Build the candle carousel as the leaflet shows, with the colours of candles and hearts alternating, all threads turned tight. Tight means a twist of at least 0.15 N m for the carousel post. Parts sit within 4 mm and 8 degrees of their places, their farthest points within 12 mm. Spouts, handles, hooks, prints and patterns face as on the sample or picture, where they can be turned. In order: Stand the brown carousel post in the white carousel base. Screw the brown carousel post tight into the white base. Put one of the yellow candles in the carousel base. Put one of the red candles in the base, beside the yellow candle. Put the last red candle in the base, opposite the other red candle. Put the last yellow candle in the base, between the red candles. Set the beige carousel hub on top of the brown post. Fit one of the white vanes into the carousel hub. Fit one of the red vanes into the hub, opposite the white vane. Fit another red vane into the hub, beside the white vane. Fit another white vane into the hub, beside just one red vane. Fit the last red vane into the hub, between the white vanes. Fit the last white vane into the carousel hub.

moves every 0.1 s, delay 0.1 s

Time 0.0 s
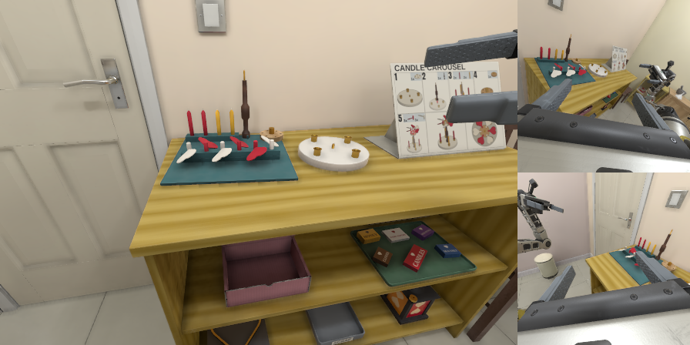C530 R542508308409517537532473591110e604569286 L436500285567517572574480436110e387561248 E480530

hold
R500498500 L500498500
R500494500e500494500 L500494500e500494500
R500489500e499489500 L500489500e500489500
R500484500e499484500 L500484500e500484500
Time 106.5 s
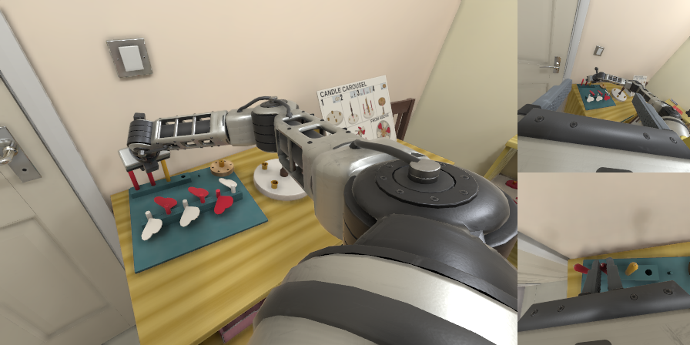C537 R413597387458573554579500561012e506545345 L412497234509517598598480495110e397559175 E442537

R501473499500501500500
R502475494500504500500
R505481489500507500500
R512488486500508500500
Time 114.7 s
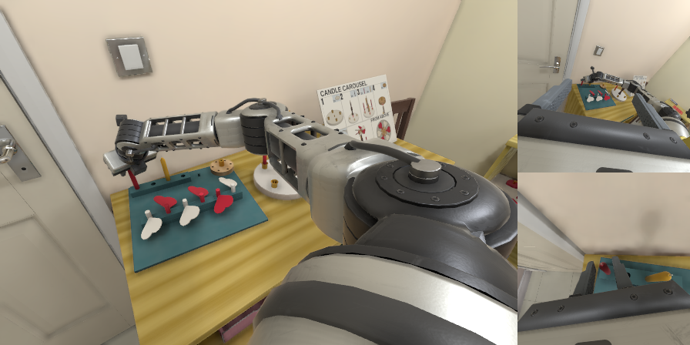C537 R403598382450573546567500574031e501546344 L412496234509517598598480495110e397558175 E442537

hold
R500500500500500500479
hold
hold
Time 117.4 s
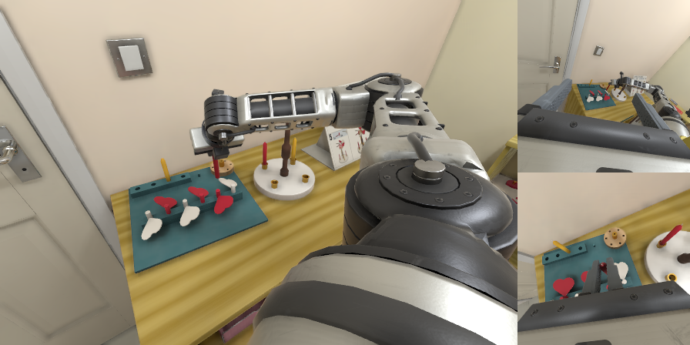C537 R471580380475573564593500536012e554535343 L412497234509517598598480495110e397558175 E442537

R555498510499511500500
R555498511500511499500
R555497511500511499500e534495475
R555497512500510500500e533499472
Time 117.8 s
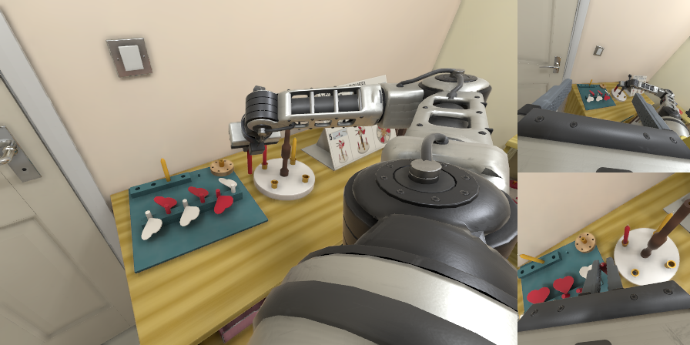C537 R494579384486573567598500521012e570532334 L412497234509517598598480495110e397558175 E442537

R555499512500510500500e530498471
R555501512500511500500
R554503512500511500500
R549507511500510499500
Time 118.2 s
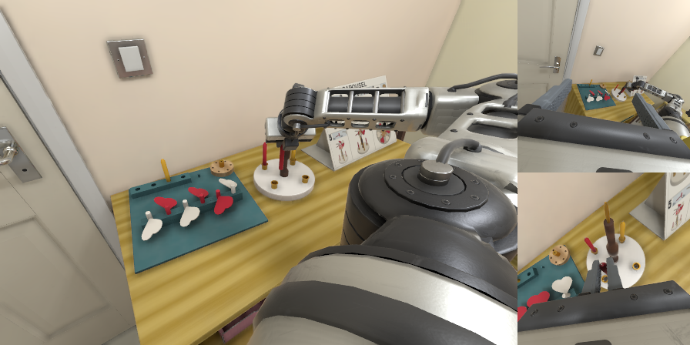C537 R517579389496573568600500506012e583531322 L412497234509517598598480495110e397559175 E442537

R542510509500509499500
R530512507500506500500
R519512505500504500500
R509508502
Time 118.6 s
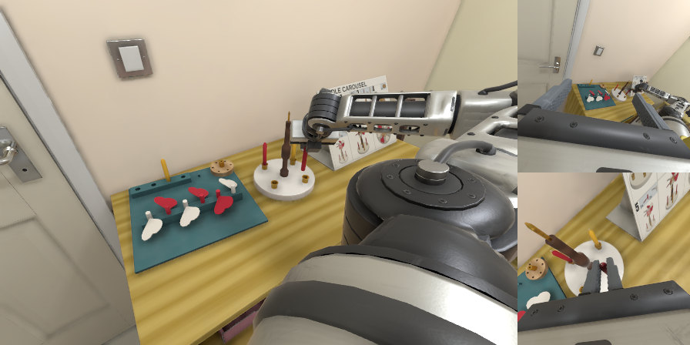C537 R533584393504573568600500495012e589529315 L412497234509517598598480495110e397559175 E442537

hold
hold
hold
R501505500
R502510500
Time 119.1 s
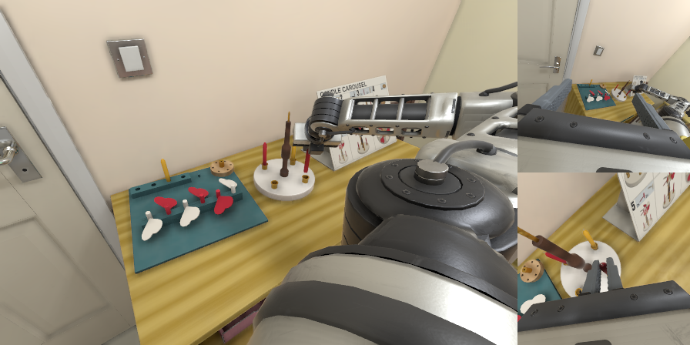C537 R535585393505573568600500494012e589529314 L412497234509517598598480495110e397559175 E442537

R501512500
R500511499
R500510500
R500510500
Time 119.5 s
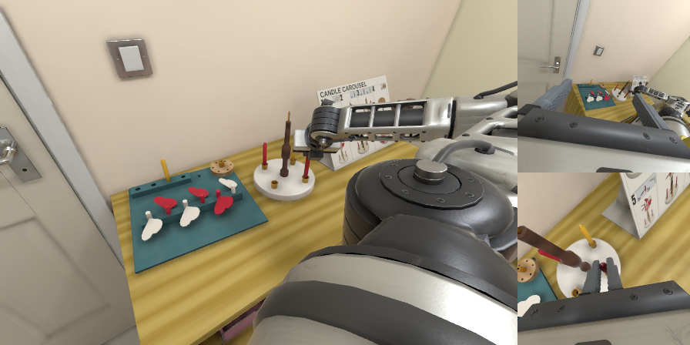C537 R535590393505573568600500494012e589529315 L412497234509517598598480495110e397559175 E442537

R500510500
R500512499
R500515500
R500515500
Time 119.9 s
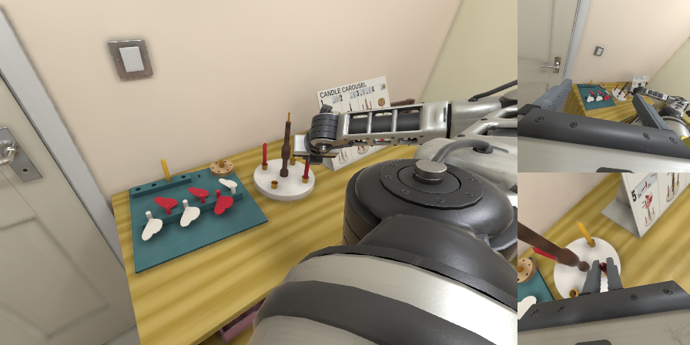C537 R535593393505572569600500494012e588529316 L412497234509517598598480495110e397559176 E442537

R500512500
hold
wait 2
R500504500
R500502500499500501519
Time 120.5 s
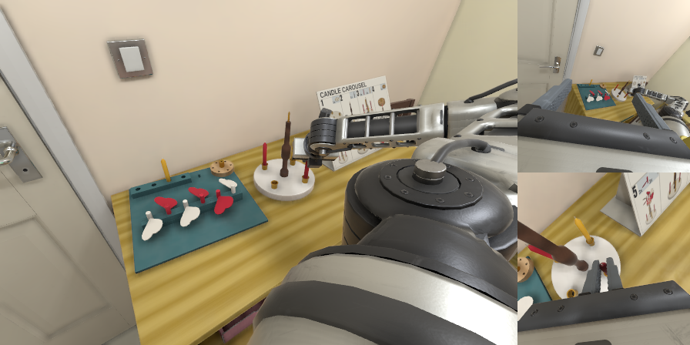C537 R535595393505572569600499493012e588529317 L412497234509517598598480495110e397559176 E442537

hold
R500499501
hold
R500498500
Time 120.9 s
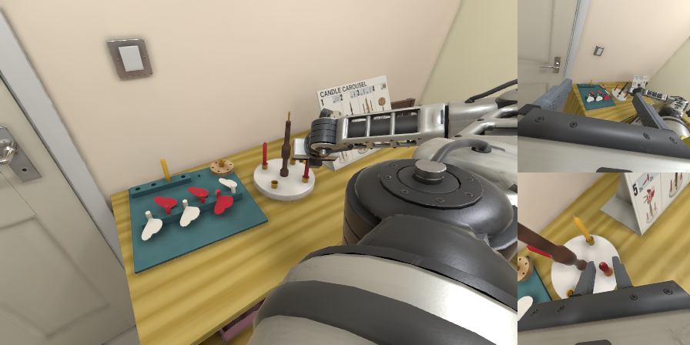C537 R535595393504573568600500493031e588529316 L412497234509517598598480495110e397559175 E442537

R500493497
R499485494e503501494
R499478491e506502490
R497475490e506500490
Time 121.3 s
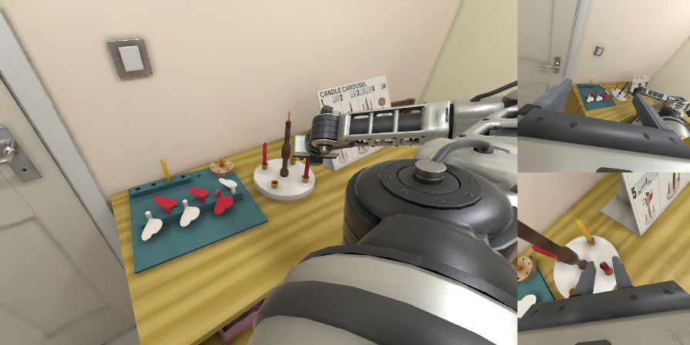C537 R535592392504573568600500493031e589529314 L412497234509517598598480495110e397558175 E442537

R491478492500498500500
R481484494499495499500
R466490497499492499500
R453495499499490500500
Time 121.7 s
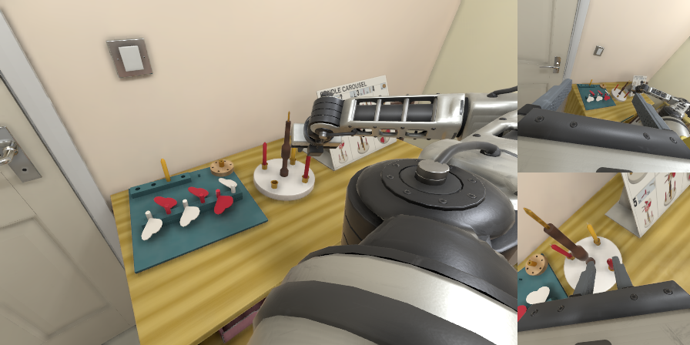C537 R531582388502573568600500497031e590529313 L412497234509517598598480495110e397558175 E442537

R445500500499490500500
R443503501499490500500
R442504501500489500500
R443503502500488500500
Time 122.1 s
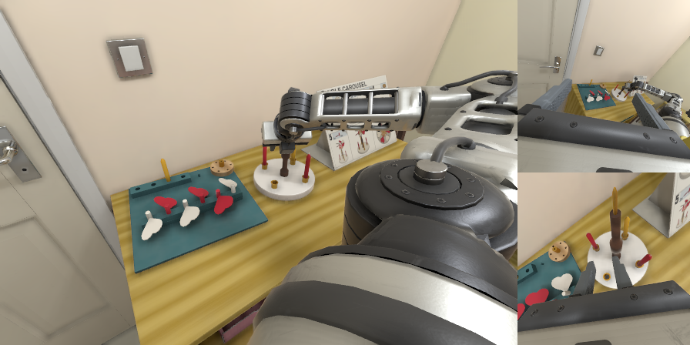C537 R509582388493574567599500511031e580530326 L412497234509517598598480495110e397558175 E442537

R442503501499488500500
R442503501499489500500
R442503501499489500500
R443504501499489500500
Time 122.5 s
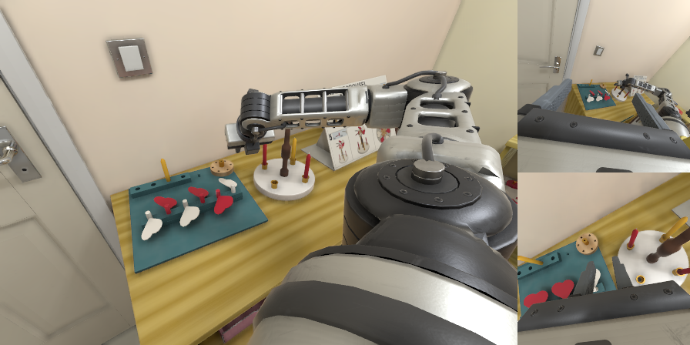C537 R485583388482575564596499528031e565533338 L412497234509517598598480495110e397558175 E442537

R443503501500488500500
R443503501500488500500e459505515
R443503501499489500500e457503512
R443503501499489500500e454502510
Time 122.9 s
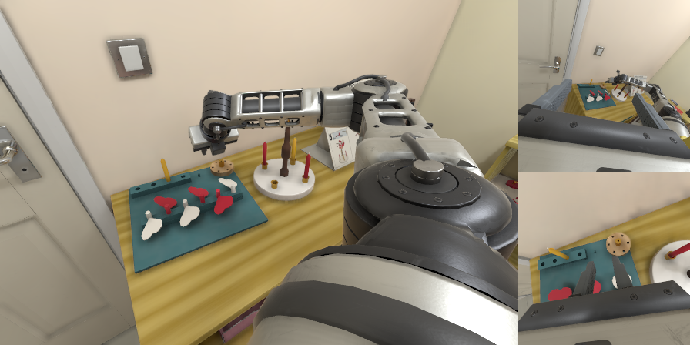C537 R460585389472576559590499544031e547536346 L412497234509517598598480495110e397558175 E442537

R446504501500489500500
R450503501500490500500
R461503501499492501500
R474504501500495501500
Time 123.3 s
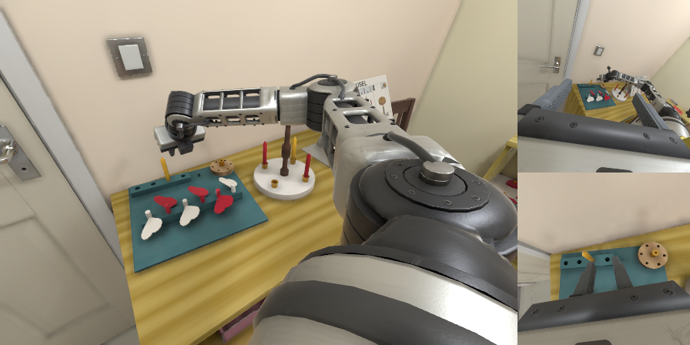C537 R437586389464577553582499557031e528537349 L412496234509517598598480495110e397558175 E442537

R489503501500498500500
R497501500500499500500
hold
hold
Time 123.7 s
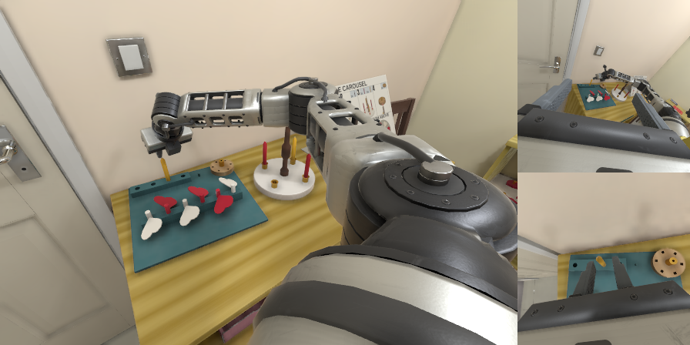C537 R430587389461577551579500561031e522538349 L412496234509517598598480495110e397558175 E442537

hold
hold
R495503501
R489507502
R486512504
